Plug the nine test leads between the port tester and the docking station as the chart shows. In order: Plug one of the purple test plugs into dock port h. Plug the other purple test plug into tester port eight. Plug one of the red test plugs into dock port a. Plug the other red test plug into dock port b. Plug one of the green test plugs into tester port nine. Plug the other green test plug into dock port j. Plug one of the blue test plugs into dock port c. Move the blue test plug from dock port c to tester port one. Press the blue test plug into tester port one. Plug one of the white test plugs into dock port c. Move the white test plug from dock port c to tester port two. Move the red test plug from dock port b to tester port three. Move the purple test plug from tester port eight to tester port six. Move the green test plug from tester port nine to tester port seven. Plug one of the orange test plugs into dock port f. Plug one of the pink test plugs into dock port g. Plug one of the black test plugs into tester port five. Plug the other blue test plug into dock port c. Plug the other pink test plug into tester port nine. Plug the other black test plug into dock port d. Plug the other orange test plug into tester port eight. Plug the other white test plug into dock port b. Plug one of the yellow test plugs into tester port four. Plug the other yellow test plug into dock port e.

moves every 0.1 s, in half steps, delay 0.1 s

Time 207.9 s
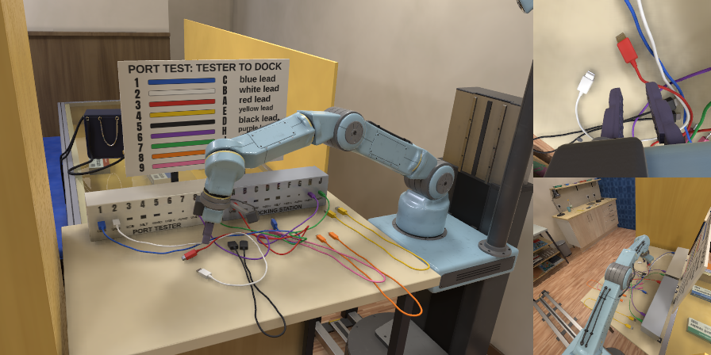C522 R468639485480598499492499600025e547579529

R487508501499486498500
R475516501500472496500
R471522502500468496500
R478522500501470497500
R480528499499474498500
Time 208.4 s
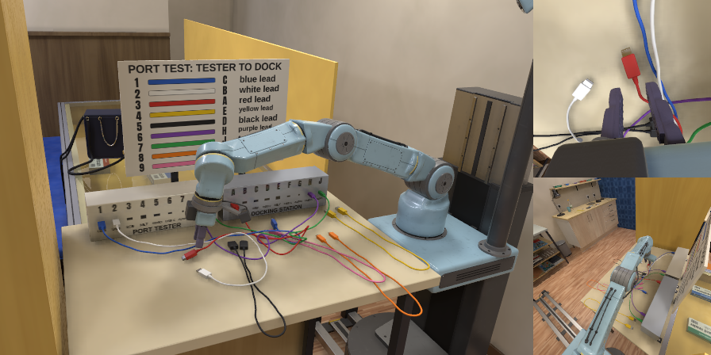C522 R463642485484599495470500595025e541588530

R481536496499478498500
R490534497499488498500
R497526499
R498516501
hold
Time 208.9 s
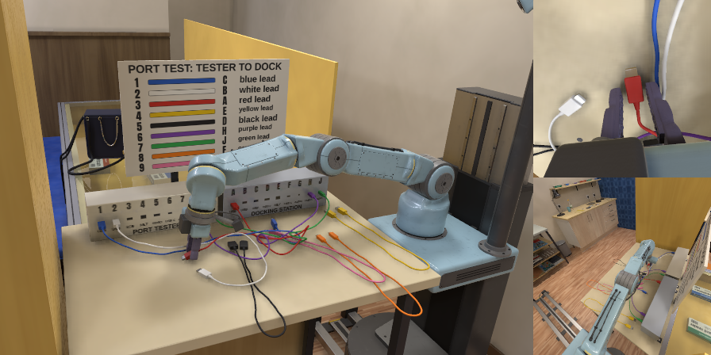C522 R461650485486599493461500592025e539596529

R500500500
hold
hold
R500500500500500500475
hold
hold
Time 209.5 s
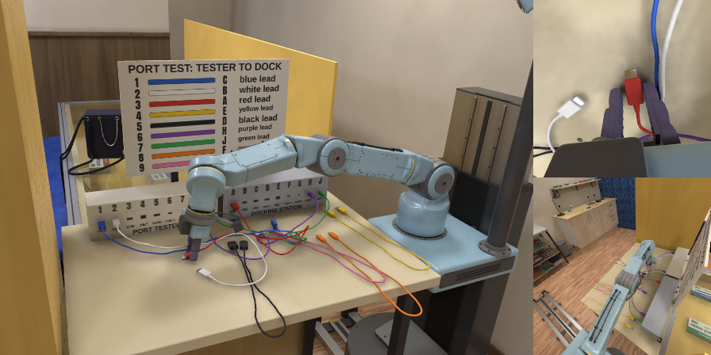C522 R461650485486599493461501592017e539596529

hold
R500494500
R504470500
R510444503500502500500
R513428506501512504500
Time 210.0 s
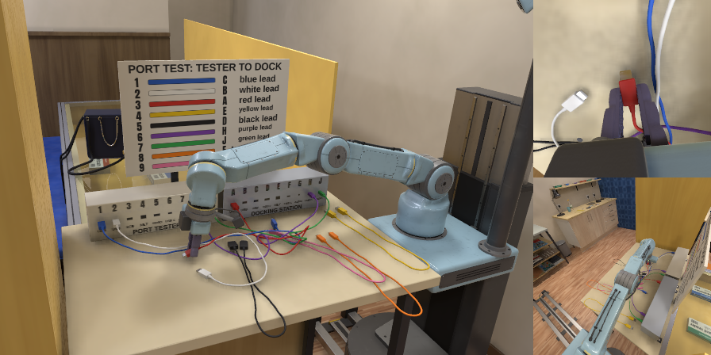C522 R462644485485599493461501592016e540593530

R513426506502524506500
R524446508504530505500
R535470514505532507500
R541484519503534507500e542416516
R544490520503536507500
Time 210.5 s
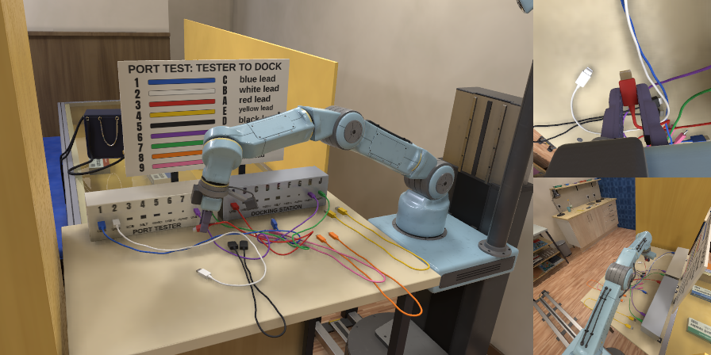C522 R469631488478598501488496599016e549573531

R541496519503536507500
R539496519503536507500
R534496523503536507500
R533498526503536507500
R532500528505536507500
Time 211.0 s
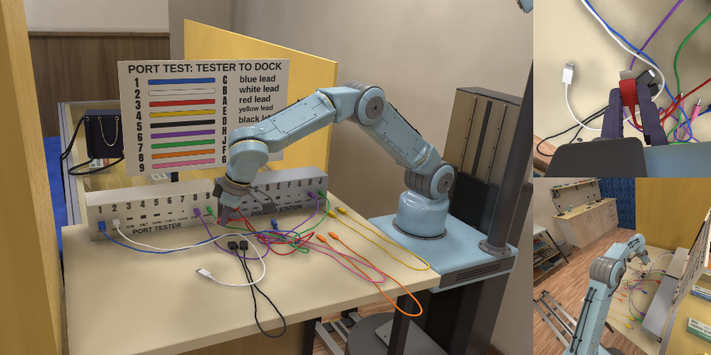C522 R479630494473596512523494597016e559560531

R528500530505536507500
R525502531503536507500
R522504536503536507500
R521504537503536507500
R519504540503536507500
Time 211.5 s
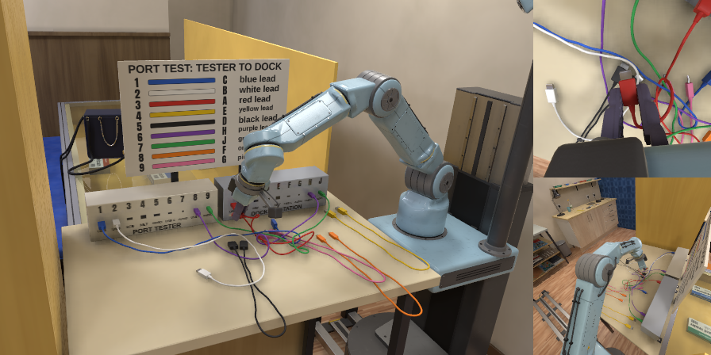C522 R486631503473593524554494584016e567555529

R518504542503536507500
R516506543505536507500
R515508546505536507500
R516508547503534507500
R516510554503534507500
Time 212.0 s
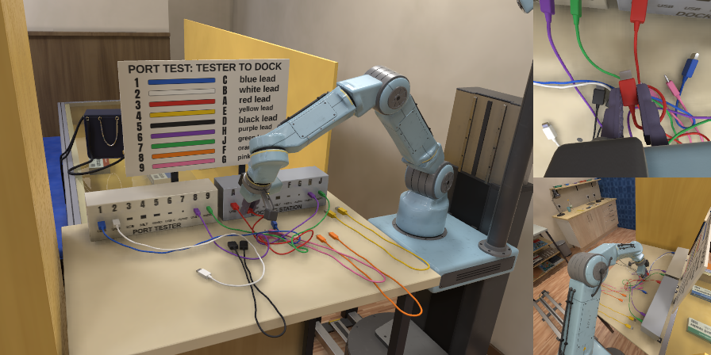C522 R490633516476590536579497561016e570553528

R513514557503534507500
R503524559502530506500
R495534555501522504500
R490532547503512501500
R487516535
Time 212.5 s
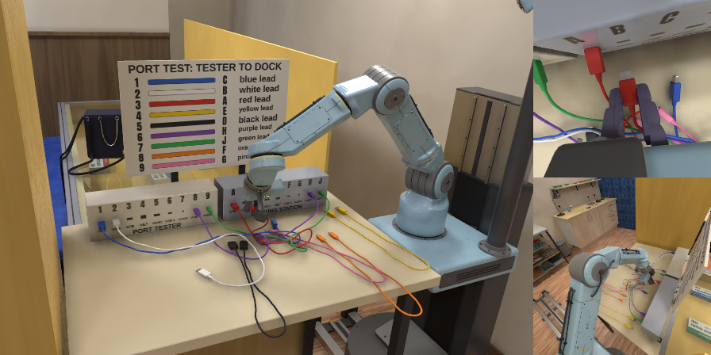C522 R491639531481588543591500540016e568554529

R493506520501500502500
R497502508
R500500500500500500500
hold
hold
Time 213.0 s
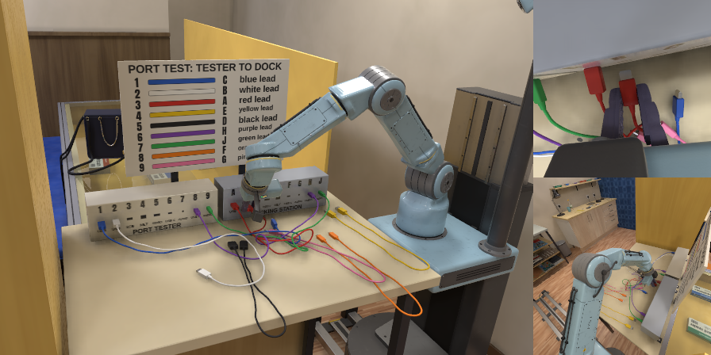C522 R490640533481588543591500540016e567554530

R500498504
R496498512
R494498513
R495500510
R495500510
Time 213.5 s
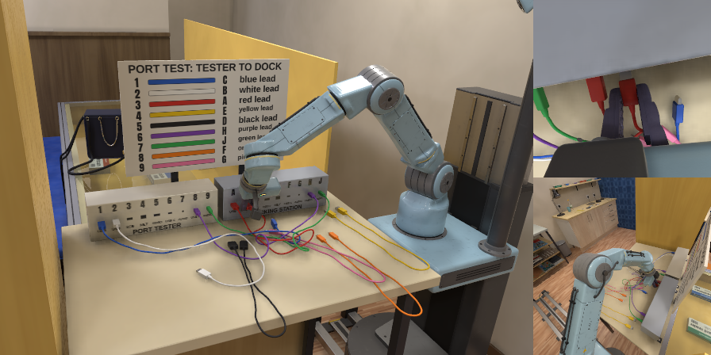C522 R489640535481588543591500540016e567554531

R493500515
R492500518
R491500521
R492500518
hold
